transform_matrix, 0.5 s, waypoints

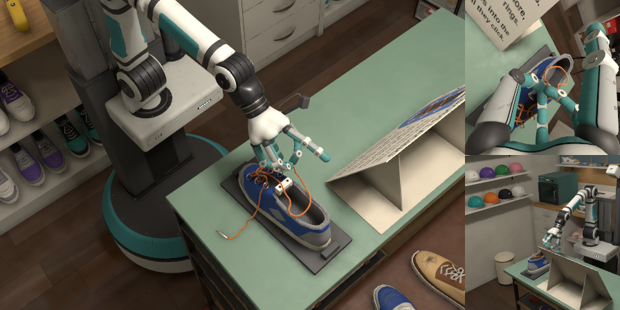R 638 47 152, 69 1 -72, 3 -100 0, 2, tips 0 -8 134, 97 -31 142, 6 7 134, -7 8 134, -94 -30 142. Base. Camera 1087 -420 1114, -48 33 -81, 66 75 -8
matrix: 0.722 0.025 0.691 0.638 0.021 -1.000 0.015 0.047 0.691 0.004 -0.722 0.152; gripper: 0.002; thumb: 0.000 -0.008 0.134; index: 0.097 -0.031 0.142; middle: 0.006 0.007 0.134; ring: -0.007 0.008 0.134; little: -0.094 -0.030 0.142
base: 0.000 0.000 0.000

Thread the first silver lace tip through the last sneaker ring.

matrix: 0.653 0.000 0.758 0.641 -0.025 -0.999 0.021 0.029 0.757 -0.032 -0.652 0.140; gripper: 0.000; thumb: 0.000 -0.003 0.130; middle: 0.002 0.004 0.131; ring: -0.003 0.004 0.130
